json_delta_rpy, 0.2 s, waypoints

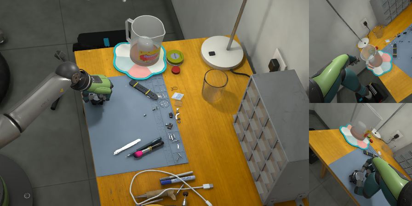R 550 36 759, 0 0 -100, 89 46 0, 15, tips 17 26 107, 17 67 108, 6 44 67, -10 42 60, -22 40 54. L 575 279 980, 0 0 -100, -100 -3 0, 96, tips 15 12 123, 21 -106 124, 4 -106 125, -13 -107 122, -28 -104 102. Camera 565 -1006 2131, 10 59 -80, 99 -5 9

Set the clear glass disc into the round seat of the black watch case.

{"right": {"position": {"x": 0.0, "y": 0.0, "z": -5.0}, "rotation": {"roll": 0.0, "pitch": -0.1, "yaw": 0.0}, "grip": 0.00, "thumb": {"thumb_x": -0.9, "thumb_y": 1.9, "thumb_z": -1.1}, "index": {"index_x": 1.1, "index_y": -4.8, "index_z": -1.8}, "middle": {"middle_x": 0.0, "middle_y": 0.0, "middle_z": 0.1}, "ring": {"ring_x": -0.1, "ring_y": 0.0, "ring_z": 0.0}, "little": {"little_x": 0.5, "little_y": 0.2, "little_z": -0.4}}, "left": {"position": {"x": 0.0, "y": 0.0, "z": -0.2}}}
